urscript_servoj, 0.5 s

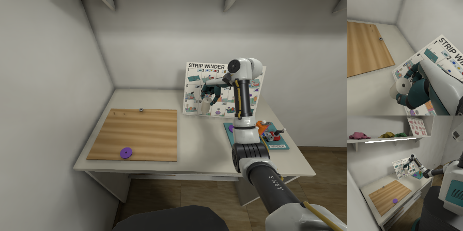R joints 48 19 90 47 -104 -13, 587 -256 170, -10 18 -98, 85 52 1, 25, tips 15 19 124, 15 73 125, 6 45 63, -10 43 56, -22 41 51. Torso joints 317. Base. Head -8 43. Camera 102 -16 598, 68 -10 -72, -14 -99 1
servoj([0.8424, 0.3305, 1.5670, 0.8147, -1.8146, -0.2341])
rq_move(190)
set_thumb([0.015, 0.019, 0.124])
set_index([0.015, 0.073, 0.125])
set_middle([0.006, 0.045, 0.063])
set_ring([-0.010, 0.043, 0.056])
set_little([-0.022, 0.041, 0.051])
set_torso([0.317])
set_base([0.000, 0.000, 0.0000])
set_head([-0.1405, 0.7519])

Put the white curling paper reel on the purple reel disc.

servoj([0.7532, 0.7036, 1.6259, 1.1999, -1.7715, -0.2276])
rq_move(230)
set_thumb([0.016, 0.030, 0.122])
set_index([0.016, 0.062, 0.123])
set_middle([0.006, 0.044, 0.063])
set_little([-0.021, 0.041, 0.051])
set_base([0.000, 0.000, -0.0004])
